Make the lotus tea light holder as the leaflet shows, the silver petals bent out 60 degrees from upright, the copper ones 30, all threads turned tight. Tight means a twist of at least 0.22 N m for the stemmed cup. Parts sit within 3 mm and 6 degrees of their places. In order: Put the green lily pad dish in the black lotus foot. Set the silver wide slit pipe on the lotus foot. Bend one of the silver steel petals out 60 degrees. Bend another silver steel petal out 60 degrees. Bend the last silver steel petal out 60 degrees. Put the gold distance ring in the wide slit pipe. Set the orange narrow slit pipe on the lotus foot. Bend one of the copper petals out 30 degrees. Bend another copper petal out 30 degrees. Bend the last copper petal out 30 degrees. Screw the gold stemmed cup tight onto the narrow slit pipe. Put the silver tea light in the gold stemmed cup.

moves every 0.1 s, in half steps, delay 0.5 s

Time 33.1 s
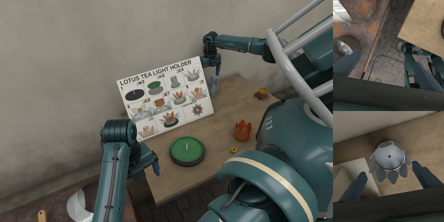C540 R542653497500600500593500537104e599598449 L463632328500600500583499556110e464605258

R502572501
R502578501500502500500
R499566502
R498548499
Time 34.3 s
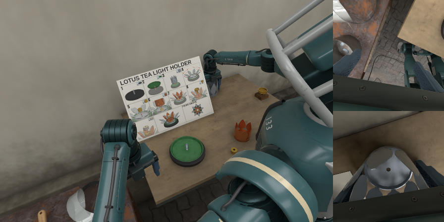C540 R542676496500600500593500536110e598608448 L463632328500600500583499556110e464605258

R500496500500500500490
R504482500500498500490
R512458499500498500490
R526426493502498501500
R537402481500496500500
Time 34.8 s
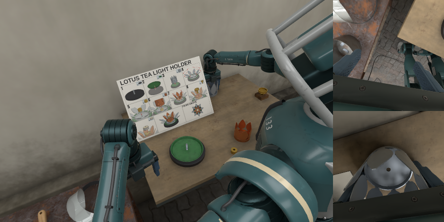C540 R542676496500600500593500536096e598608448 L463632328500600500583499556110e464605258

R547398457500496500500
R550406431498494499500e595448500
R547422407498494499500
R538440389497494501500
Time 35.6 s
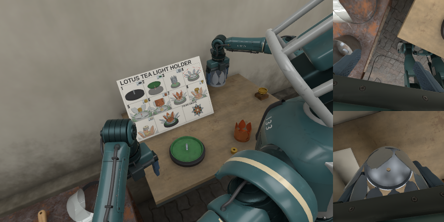C540 R553651486500600501592500540096e622594450 L463632328500600500583499556110e464605258

R475500367498494499500
R464506370498494499500e452484506
R451512375498494499500
R440516378498494499500
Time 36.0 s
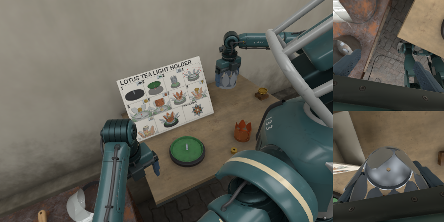C540 R558643460500600501590500543096e632592449 L463632328500600500583499556110e464605258

R429520386497494501500
R421520393497494501500
R410522401e370498477
R404524408500496500500e369500465
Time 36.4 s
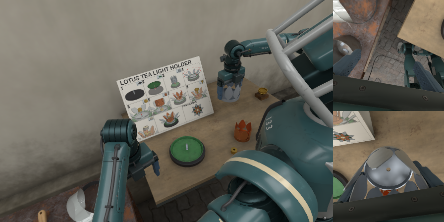C540 R552643433500600501588500547096e623590450 L463631328500600500583499556110e464605258

R398528419499494502500e375508454
R392528430499494502500e382514445
R390528442499494502500
R395528451
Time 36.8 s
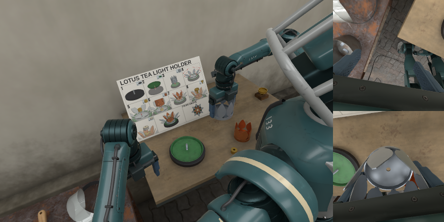C540 R537647411500600500586500551096e598589448 L463632328500600500583500556110e464605258

R419526469499496502500
R448522484
R473514495
hold
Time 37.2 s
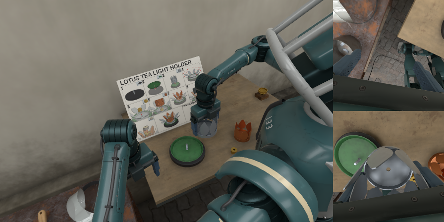C540 R516653395501600500584500554096e573592437 L463632328500600500583500556110e464605258

R498500499
hold
hold
R502506501
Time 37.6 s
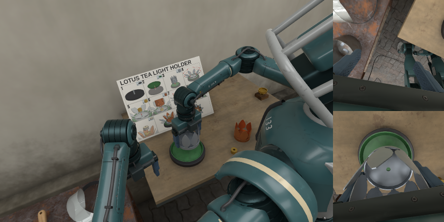C540 R501659389500600500583500556096e563596429 L463632328500600500583500556110e464605258

R504514502
R504516500
R502512501
R500512500
R500516500
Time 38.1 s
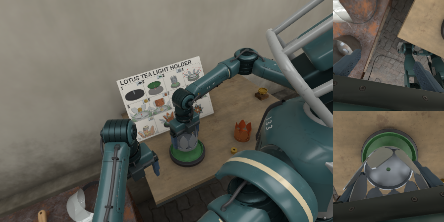C540 R500659389500600500583500556096e563596429 L463632328500600500583499556110e464605258

R500526500
R500534500
R500530500
R500520500
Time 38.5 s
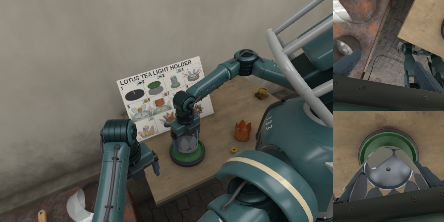C540 R501663389500600500583500556096e563598429 L463632328500600500583499556110e464605258

R500508500
hold
hold
R500502500500500500514 L500500500499500502500
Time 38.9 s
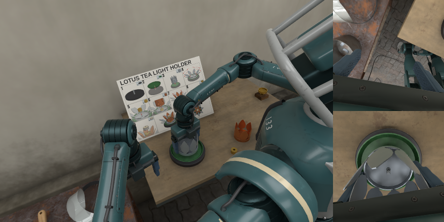C540 R501669389500600500583500556096e563601429 L463632328500600500583499556110e464605258

R500498500 L501498503
R501480498 L508492515
R502456501 L517488532
R500426500 L530494559e467514571
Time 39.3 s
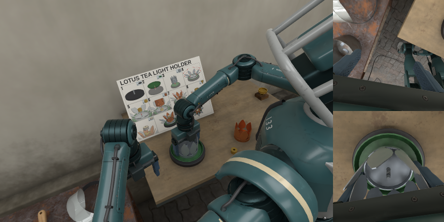C540 R501671389500600500583500556096e563602429 L463632328500600500583499556110e464605258

R502406501 L543508581e464510594
R503404504 L551520597e466496602
R510418512 L553530600500502500500e474484601
R523440526 L553536600e480470594
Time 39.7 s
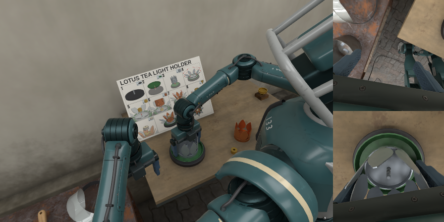C540 R501668389500600500583500556110e563600429 L464631330500600500583500556110e461607263

R537466542 L552540600e487466593
R551492558 L547544590e495480590
R557512564 L540548578
R545524551 L527542555
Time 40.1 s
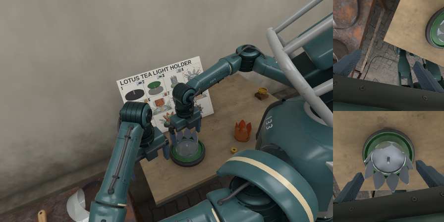C540 R501650390500600500583500556110e565590430 L473633347500600499583501556110e455607283

R527526530 L516532533502500501500
R511516513 L507518513
R503506504
L500500500
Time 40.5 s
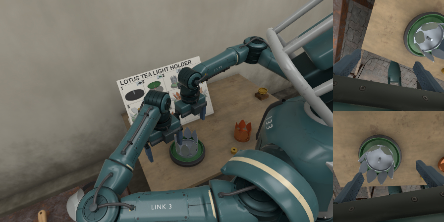C540 R510644399499600500583501556110e576589438 L484641366500600499583501556110e453603302

hold
R500504500 L500502500
R502518501 L499514502
R501534503 L496528503
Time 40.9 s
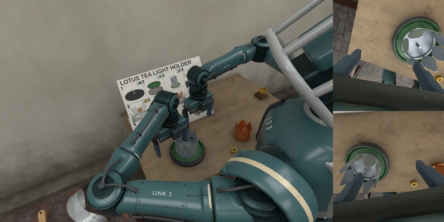C540 R515648405500600500583500556110e581591441 L487647373499600499583501556110e454605307

R502534510 L496528495
R504524518 L494522486
R506514523 L494512477
R507510533 L494510468
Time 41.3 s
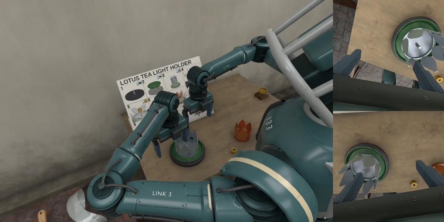C540 R515649405500600500583500556110e581591441 L487648373499600500583501556110e454606307

R506512540503502499500 L493514462
R506516540 L493518462
R507522538 L494522465
R507526538 L494526468
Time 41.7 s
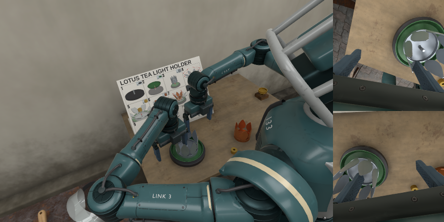C540 R516654407499600499582501557110e582594442 L486652371500600501583500556110e454608304

R506530535 L494530468
R506532532 L495532470
R505530525 L496530473
R504528522e502502501 L496528478
